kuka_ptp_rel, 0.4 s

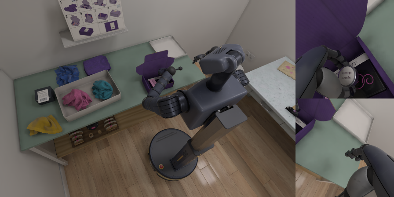R joints 14 38 -2 134 40 -111 28, 415 -285 1042, -17 0 -99, 99 0 -17, 96, tips 15 -15 122, 21 106 124, 4 110 124, -12 109 120, -28 107 100. L joints 34 4 -57 90 0 -83 56, 527 -44 886, -1 0 -100, -100 4 1, 43, tips 15 -16 124, 24 -74 126, 6 -74 125, -10 -43 56, -22 -42 51. Torso joints 791. Base. Camera -228 527 2001, 46 -27 -85, -41 -91 6

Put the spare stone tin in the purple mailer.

R: PTP_REL {A1 0.08, A2 0.00, A3 -0.03, A4 -0.04, A5 0.02, A6 -0.04, A7 0.01}
L: PTP_REL {A1 -1.35, A2 0.01, A3 -1.99, A4 -5.40, A5 -1.43, A6 6.08, A7 2.30}
L: GRIP(29.0)
L: SET_thumb({thumb_x -0.6, thumb_y 11.9, thumb_z 2.8})
L: SET_index({index_x 1.0, index_y -5.9, index_z 1.2})
L: SET_middle({middle_x 0.0, middle_y -5.7, middle_z 1.9})
